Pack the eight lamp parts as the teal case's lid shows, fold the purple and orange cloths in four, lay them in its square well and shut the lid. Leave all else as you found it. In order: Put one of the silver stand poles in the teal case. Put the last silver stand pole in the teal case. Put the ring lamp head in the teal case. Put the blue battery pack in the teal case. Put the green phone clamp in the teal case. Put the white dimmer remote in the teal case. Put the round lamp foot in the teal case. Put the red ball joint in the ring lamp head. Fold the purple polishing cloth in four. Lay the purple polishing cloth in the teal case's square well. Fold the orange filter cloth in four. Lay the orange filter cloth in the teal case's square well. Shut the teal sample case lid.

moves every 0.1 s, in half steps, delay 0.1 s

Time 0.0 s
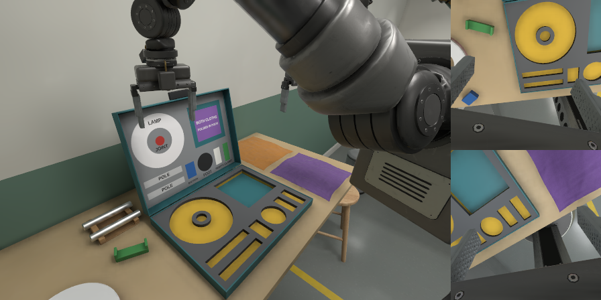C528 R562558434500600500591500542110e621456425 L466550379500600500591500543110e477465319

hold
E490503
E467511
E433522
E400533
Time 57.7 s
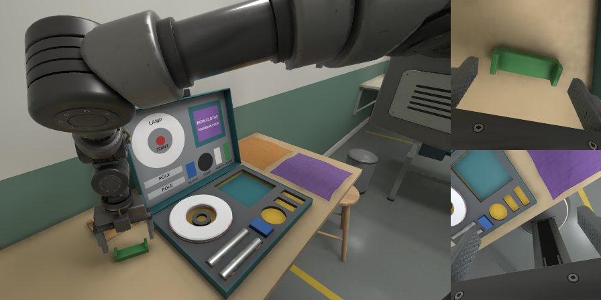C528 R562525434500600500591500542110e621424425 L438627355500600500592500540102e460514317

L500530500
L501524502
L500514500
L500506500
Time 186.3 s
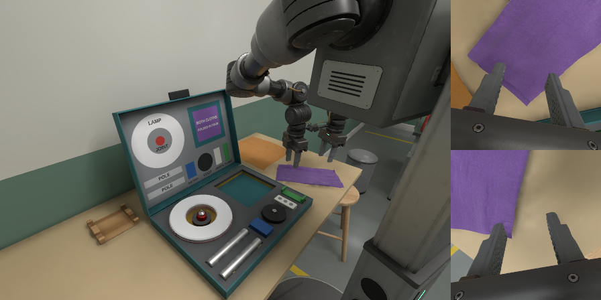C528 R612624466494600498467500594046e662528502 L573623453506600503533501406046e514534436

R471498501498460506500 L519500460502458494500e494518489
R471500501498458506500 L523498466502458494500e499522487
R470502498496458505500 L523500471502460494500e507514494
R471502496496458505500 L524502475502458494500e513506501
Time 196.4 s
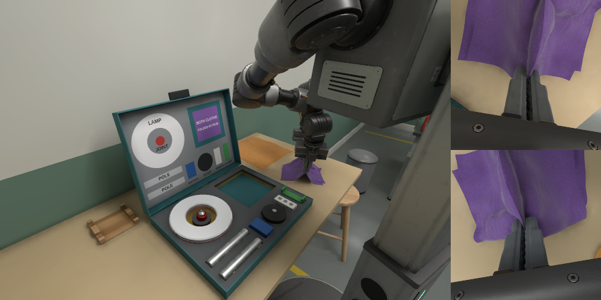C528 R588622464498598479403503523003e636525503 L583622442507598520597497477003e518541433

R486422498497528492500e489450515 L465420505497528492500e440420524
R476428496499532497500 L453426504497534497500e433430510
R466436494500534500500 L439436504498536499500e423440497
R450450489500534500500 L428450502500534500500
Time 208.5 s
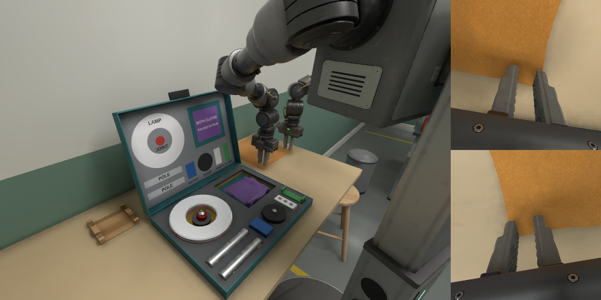C528 R583634508500600499429501570019e631527501 L544634469500600499571500429019e506532435

hold
hold
hold
R500500500
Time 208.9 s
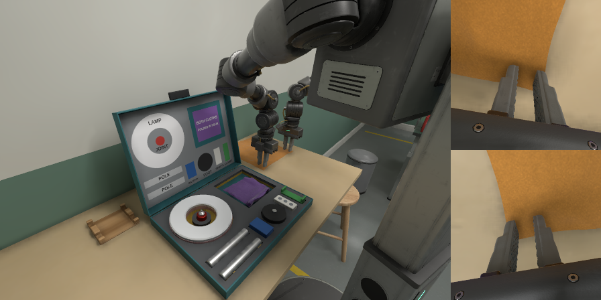C528 R583635508500600500429500570019e631528501 L544635469500600500571500429019e507533434

hold
R499498497 L499500497
R497498497 L498498495
hold
hold
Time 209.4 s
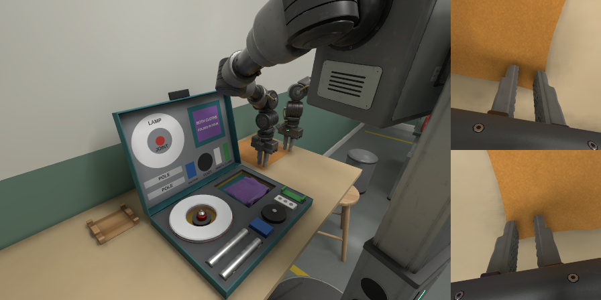C528 R583635507500600500429500571019e631528501 L544635469500600500571500430019e506533434

hold
R501508498 L500508500
R501516498 L500516500
R501518498 L500518500
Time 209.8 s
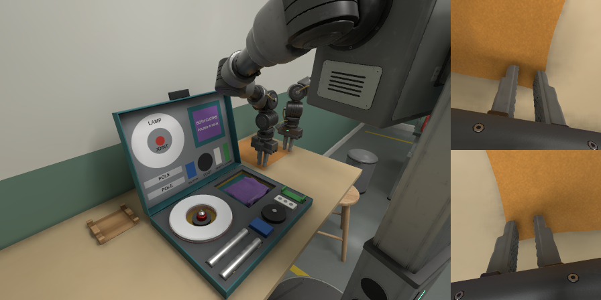C528 R583636507500600500429500571019e631528501 L544635469500600500571500430019e506533434

R500512500 L501512498
R504506495 L505506493500502500500
R512506488e507498503 L512504488
R524506475 L523504477
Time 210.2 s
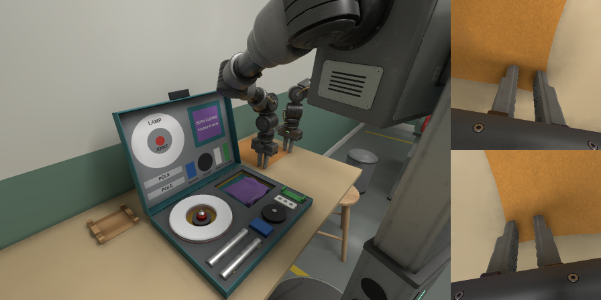C528 R583637507500600500429500571019e630530500 L545637468500600500571500429019e507534434

R535506465 L534504467
R547506457 L543504455
R552506450 L549504451e509514495
R555506448 L553504449e512514497
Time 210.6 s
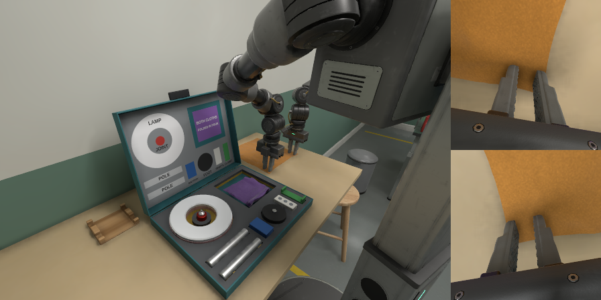C528 R589637501500600500429500571019e636529501 L551637462500600500570500429019e507536433

R555506448 L553504449e517516496
R555506448 L551504446e519520495
R553506447 L551504446e522520494
R553506449 L549504447
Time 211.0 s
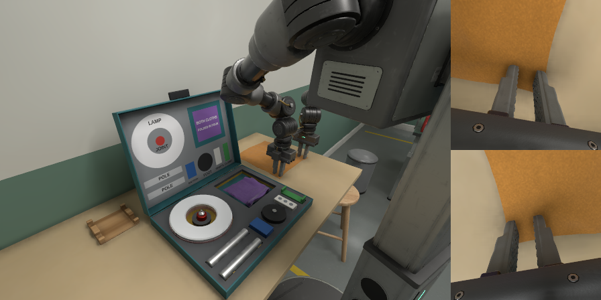C528 R598637491500600500429500571019e645530502 L560637453500600500570500429019e510539432

R549506451 L547504452
R542506459 L539504460
R534506467 L531504468
R525506478 L520504478
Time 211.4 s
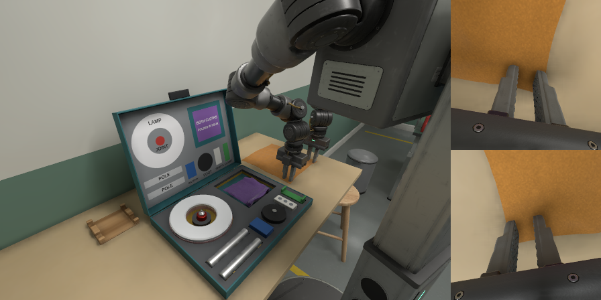C528 R606637483500600500429500570019e653531502 L568637444500600500570500429019e514542432

R514504487 L512502488
R507492494 L504492495
R500478500498500499527 L497478501500500500527
R485460515 L484460517
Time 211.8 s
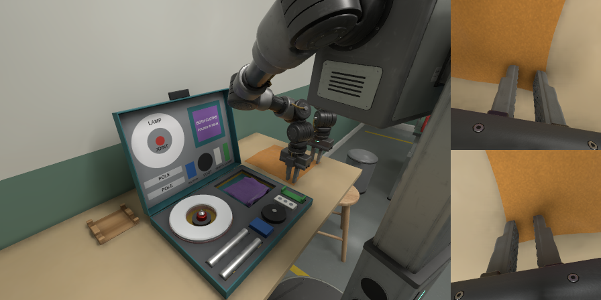C528 R609636481500600500429500571019e655532501 L570636442500600500570500429019e516543431

R467454532e473462517 L469452532
R451462549 L451462549
R440478559 L440478559
R437496565 L436496564e467470506
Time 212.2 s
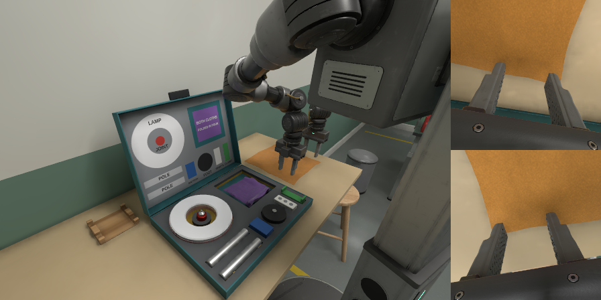C528 R603629487500600499429500571046e652526504 L564628449500600500570500429046e511537433

R438504563 L440504564
R453510549 L453510549
R468510534 L467510536
R484506517 L484506517
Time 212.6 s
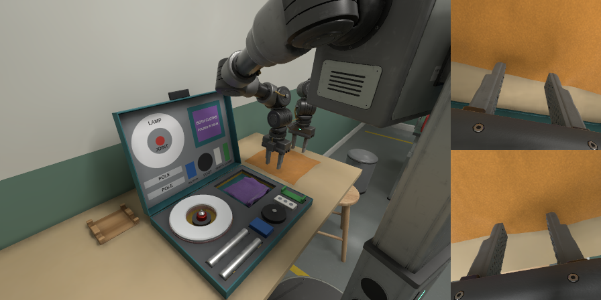C528 R592630498500600499429501571046e642525504 L554629460500600500570500429046e506533434

R493502506
hold
R500500500
hold
R501506503502500501494 L499506502500500500494
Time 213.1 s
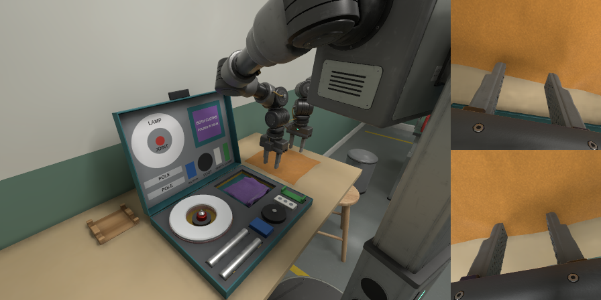C528 R591630499500600499429501571046e640525504 L552630461500600500570500429046e506533434

R501516509 L498516506
R501524509 L498524506500498500500
R499528506 L500528504
R500524500 L500524500
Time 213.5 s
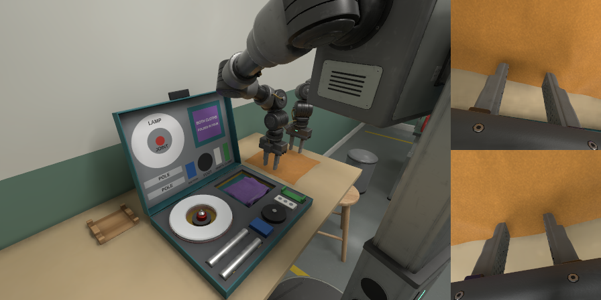C528 R591633501500600500429500571040e640526503 L552633462500600500571500429040e507534434

R500518500 L501518498
R500512500 L501512498
R500508500 L502508501
R501506498500500500496 L500506500500500500496
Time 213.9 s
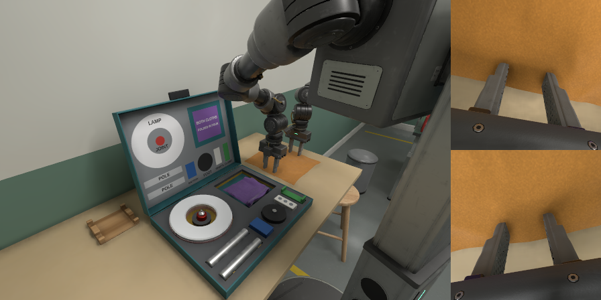C528 R591637501500600500429500571040e639529502 L552636462500600500571500430040e508536433

R502504496 L501502498
R504502495500500500492 L502502496500500500492
R504504495 L503502497
R504504495500500500497 L503502497500500500490
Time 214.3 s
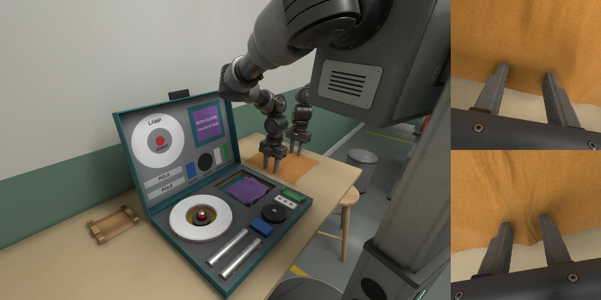C528 R591637500500600500429500571031e639529502 L552637462500600500571500430040e508537433

R504504495 L504502495
R506504496498500499496 L504502495500500500490
R506504496 L503502497500500500494
R506504496500500500496 L503502497500500500492
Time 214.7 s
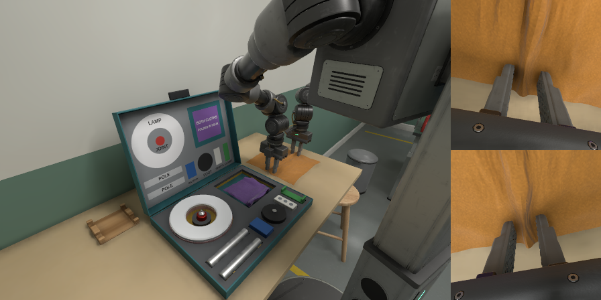C528 R592637500500600500429500570024e640529502 L553637461500600500571500430024e509537433

R506504496 L504502495
R506504496500500500496 L504502495500500500496
R506504496 L504502495
R507504494500500500492 L504502495500500500492
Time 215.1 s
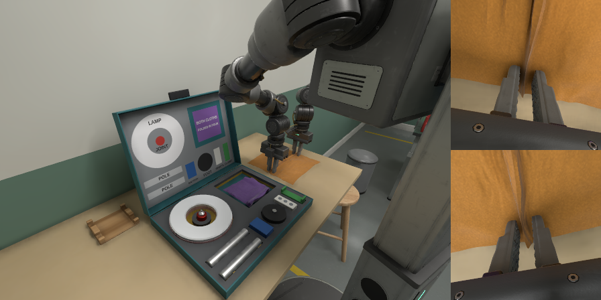C528 R592637499500600500429500570016e640529502 L554637460500600500571500429016e509537433

R507504494500500500492 L507502494500500500492
R507504494500500500495 L507502494500500500495
R508504492 L507502494
R507504494 L505502493
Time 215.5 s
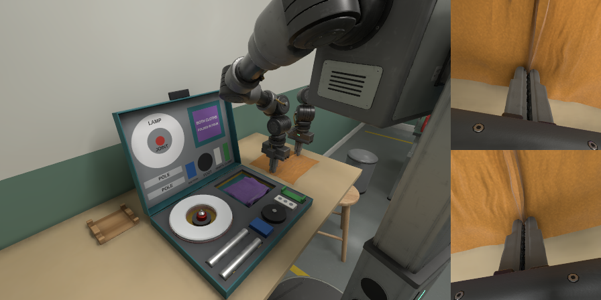C528 R593637498500600500429500570002e641530502 L555637459499600500571500429002e509538433

hold
hold
L500502500
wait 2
R503492499 L500490500
R503480497 L500478500
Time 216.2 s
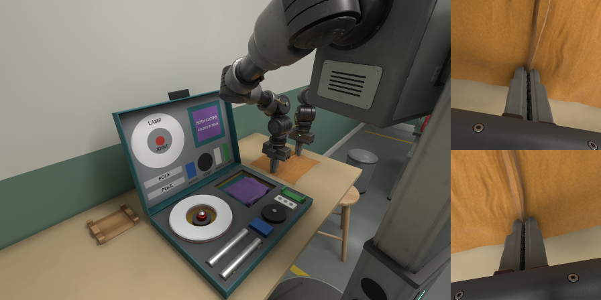C528 R594637498500600500429500570002e642530502 L555637459500600500571500429002e509538432

R504454495500502500500e509468515 L501454498500502500500
R506434492498504499500e512456518 L501434494e480460515
R509418484498506499500e517448520 L501418492500506500500e479442524
R512416477499508497500 L502414490498508499500e482428527
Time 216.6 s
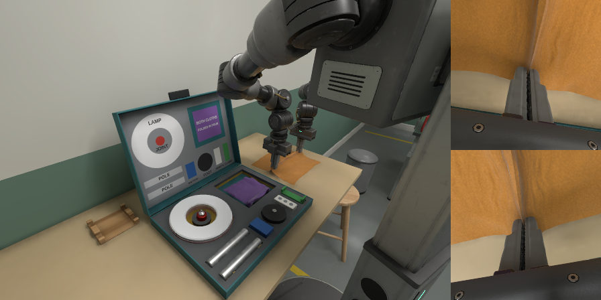C528 R594630497500600500430500571002e644525504 L555629458500600500570500429002e507534434

R517416466495514496500 L499418487495514496500e478422525
R520424454492520492500 L496424485490520493500e477416523
R523434442487528490500 L491436481487528490500e474426515
R524446434485532489500e494462508 L488446482485532489500e475446507
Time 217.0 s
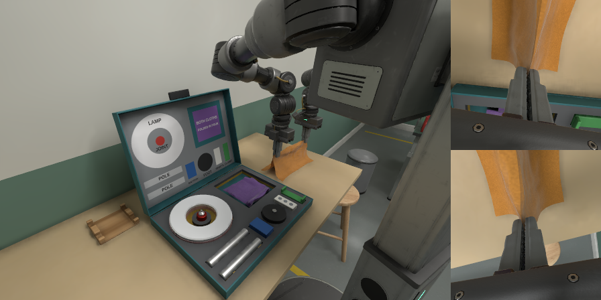C528 R597614491502600498436503577002e647516507 L555614456502600498564497423002e502520439

R524464428483534488500e493472506 L488464482483534488500
R522480424482536490500e497486503 L489478485484536491500
R520492424482536490500e505510498 L490490487483536493500
R518494427483536493500 L491494492483536495500
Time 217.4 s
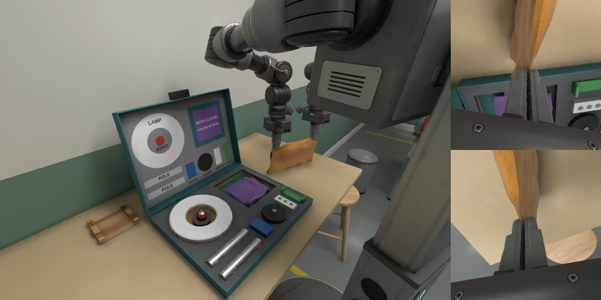C528 R602606478507599487454515588002e646511508 L553606453507599487546485412002e499512439

R516496426485536496500 L494496493485536496500
R515496424486536496500 L495498491486536496500e528478516
R511496420488538497500 L498498490488538497500e535470519
R510498415490538498500 L498498488490538498500e536472518
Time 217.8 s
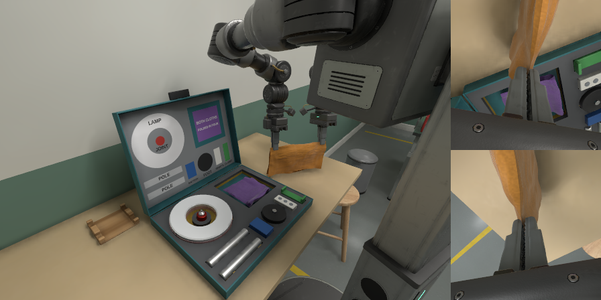C528 R605605464506597476477525594002e649515507 L552605451506597475523475406002e502509441

R511502413492540499500 L504502486494538499500
R512506412494538499500 L509506484496538500500
R509510413496536500500 L512510481497536501500
R508512421497532501500 L514510482497534501500
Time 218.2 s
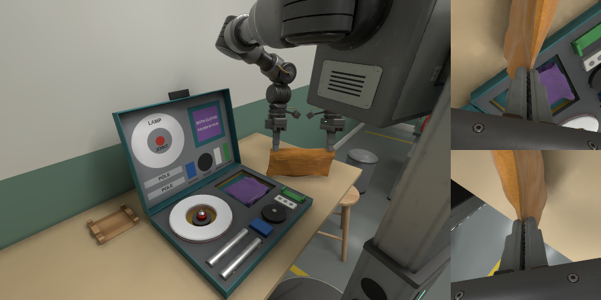C528 R607606446499595470504530595002e651524505 L553606448498595470496470405002e510505445

R506510440499526502500 L511510485500526500500
R502506460499516502500 L507506490500516500500
R500502480500508500500 L502504494
hold
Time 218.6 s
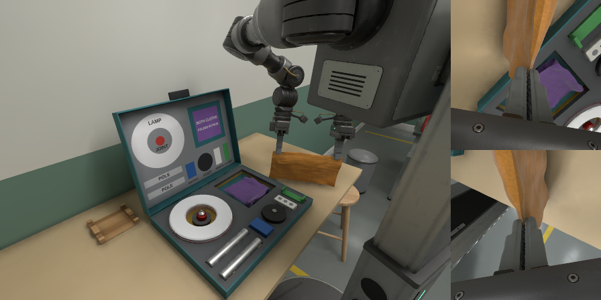C528 R608607436494595470518531593002e651529502 L554607446494595470482469407002e514506445

R500500500
hold
hold
L501500498500502500500
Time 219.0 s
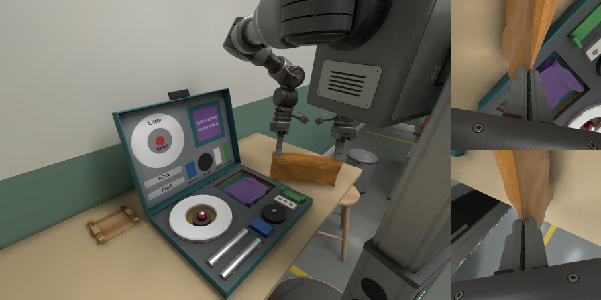C528 R608607435494595470519531593002e650530502 L554607446494595470481469407002e514506445

L500500500
R500502500
hold
hold
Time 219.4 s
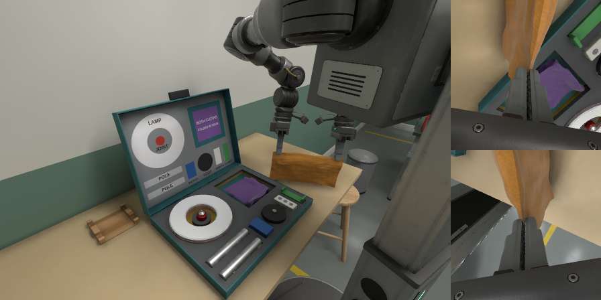C528 R608608435494595470519531593002e650530502 L555607446493595470481469407002e514506445

hold
hold
hold
hold
hold
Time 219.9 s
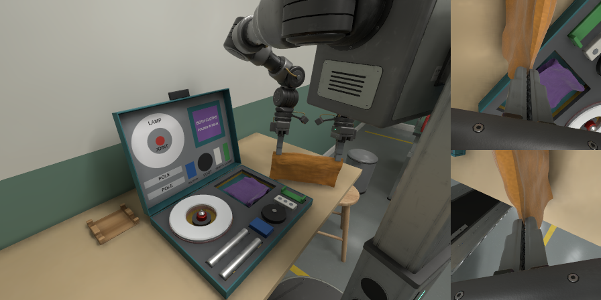C528 R608608435494595470519531593002e650530502 L555607446493595470481469407002e514506445

hold
R504506506 L502506505
R504516515503500499500 L505516513503500499500
R510532528507500499500e516504498 L508532527507500499500
R511544540510500498500 L511544540512500498500
R514552548512500497500 L512552549514500497500
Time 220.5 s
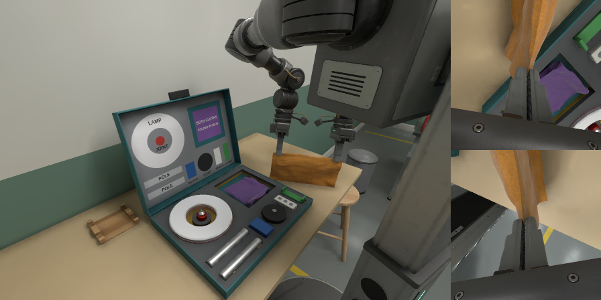C528 R609611437495596471519529594002e652531502 L555610448494596471481471406002e516508445

R515554552514500497500 L513554551514500497500e522544494
R515554552516500498500 L514554554517500496500e517554490
R516552555517500496500 L514554554517500496500e515562485
R515552556519500497500 L515552556519500497500e517562481
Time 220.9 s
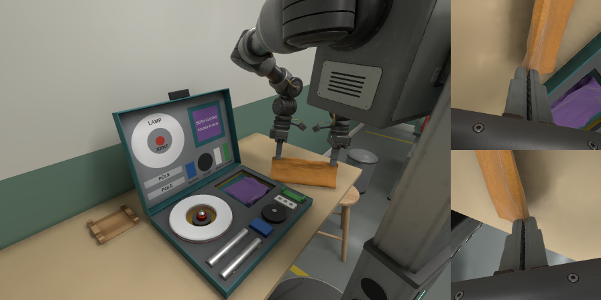C528 R612621447496598479519521596002e657533501 L558620458496598479480479404002e520516445

R515552556519500495500 L513550556519500497500e519556482
R516548555521500496500 L515548556521500496500e518550484
R514544554519500495500 L514546554521500496500e517540486
R512534542517500496500 L510536543519500497500e514532488
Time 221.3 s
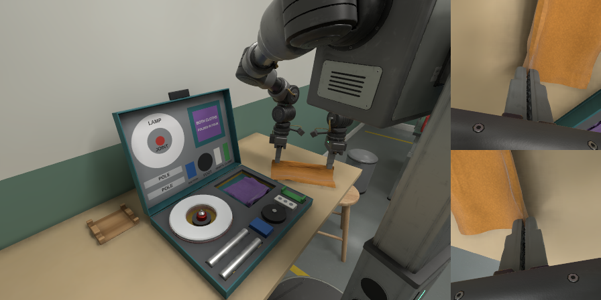C528 R615631459499600493520507598002e659536499 L561631469498600492480492402002e525529441

R509524530512500498500 L506524531512500497500
R503512514 L504512517507500499500
R502504505
hold
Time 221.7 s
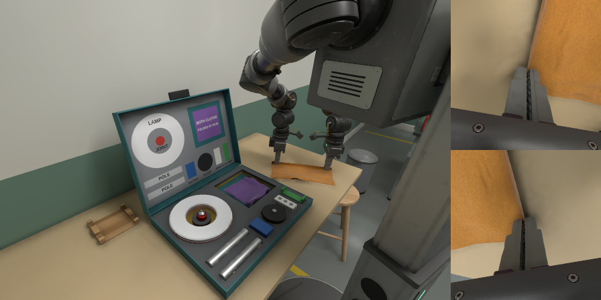C528 R616636464500600500520500598002e660537498 L562635475500600499480499402002e527531440

hold
hold
R500502504500500500524 L499500502500500500524
R501502507 L501500507
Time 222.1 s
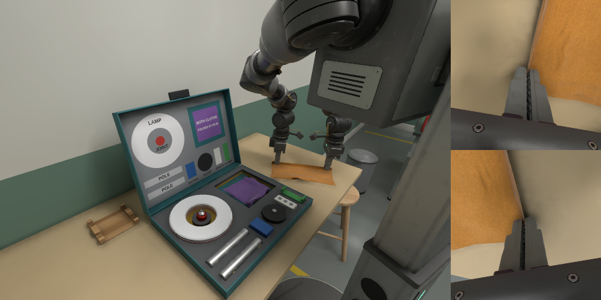C528 R616636464500600500520500598002e660537498 L562635475500600500480500402002e527531440

R503502514 L503500514
R504500517 L506500518
R505498524 L506498522e523508497
R505494524 L507496525
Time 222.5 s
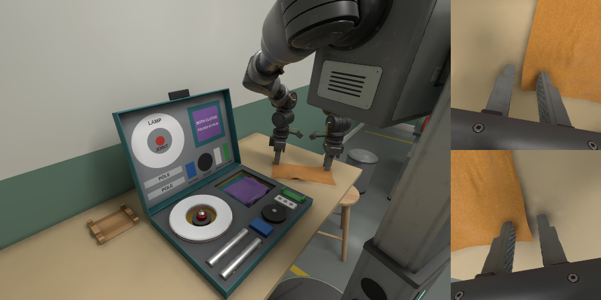C528 R617636467500600500520500598026e662536498 L563635478500600500480500402026e530532440

R504488526 L505490524
R502482525501500498520 L505482524500500500520
R501472518501498498500 L503472512500498500500
R498466510500494500500 L503464497500492500500
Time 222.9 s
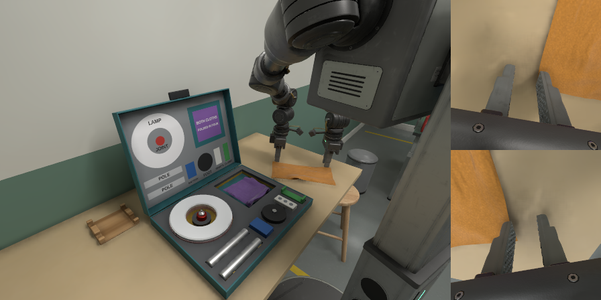C528 R618634471501600500520500598033e663533500 L564633482500600500480500402026e534531440

R492458509502484501500 L502460475500482500500
R485456511499472502500 L506458457501472498500
R477464512501464503500 L508466445502464496500
R476480509500460504500e486478512 L511480439500460496500
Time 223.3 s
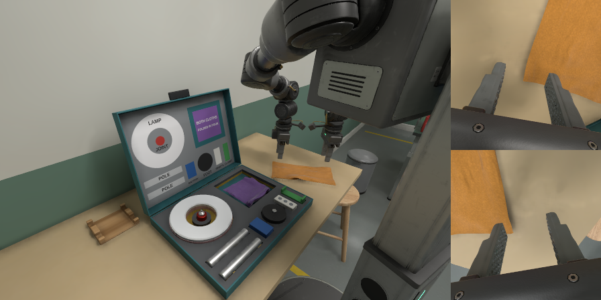C528 R616626473500600500507500600046e663529502 L565626477500600500493500400046e527528441

R475490507500458504500 L513490438499458493500
R474494504499458506500 L513494440499458493500
R473496502497458507500 L513494445501458492500
R471496501497458507500 L517496446501458492500
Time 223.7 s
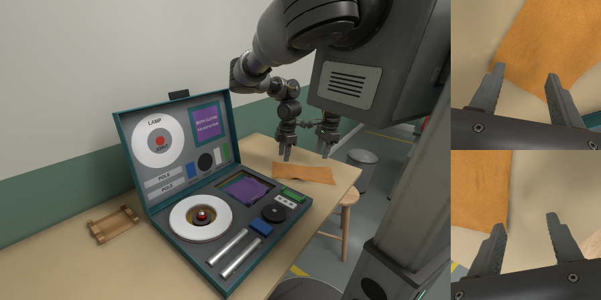C528 R611624475496600499480500598046e660525504 L567623466504600501520500402046e516532438

R469496502497458507500 L518496453503458493500e476514485
R470496500497458507500 L521498457501458494500e486506492
R470498500497460507500 L520500463502458494500e492506494
R470500500498460506500 L524500469502458494500
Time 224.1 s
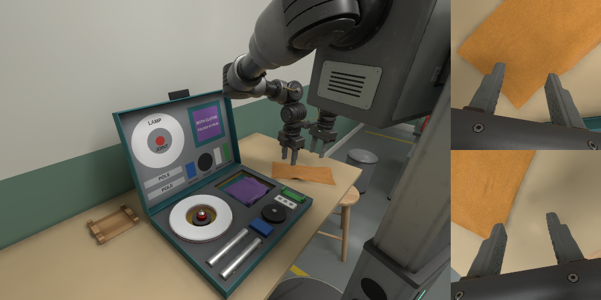C528 R605623475492600495454501589046e659524504 L571623457508600504546500411046e511536434

R470502500498458506500 L524502473502460494500
R468502497496458505500 L525502478502460494500e508514492
R469504496496458505500 L526506481504458495500e513506499
R470506494496458505500 L527506483504458495500e517506501
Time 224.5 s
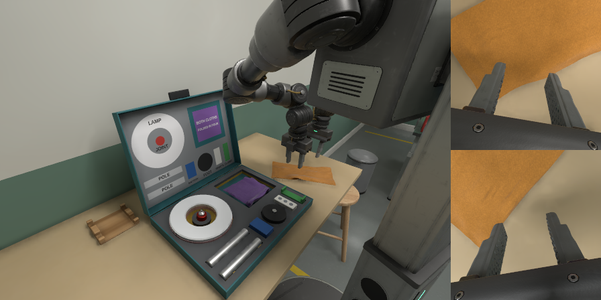C528 R599624475491599491432500573046e655524505 L575623452510599509568500427046e511539432

R473510493497458503500 L526508485503458497500
R472510490495458502500 L524510489503458497500
R472512488495458502500 L523510492505458498500
R473512486495458502500 L521512496505458498500
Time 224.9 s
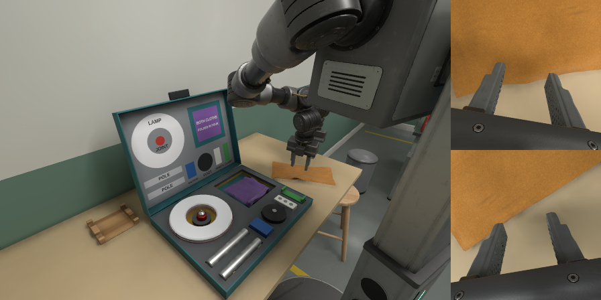C528 R594625473492599485414501551046e648524505 L580625450508599514586500448046e515541432

R478514486497460503500e460500498 L522514501505458498500
R480514487497462503500 L518516503505460498500
R484512491497468503500 L515512504504468500500
R490508493497478501500 L509508504503478499500
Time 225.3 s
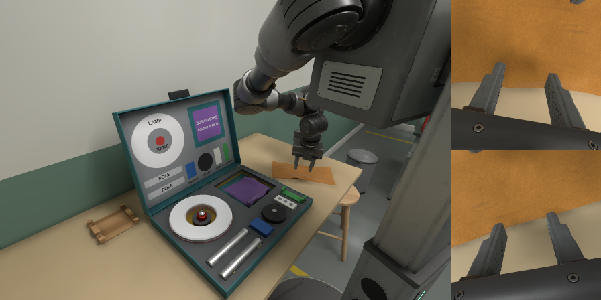C528 R590628471495598481404500527046e641525504 L584628450505598519596500473046e520546430

R494504498498488499500 L506504502
hold
R500500500
hold
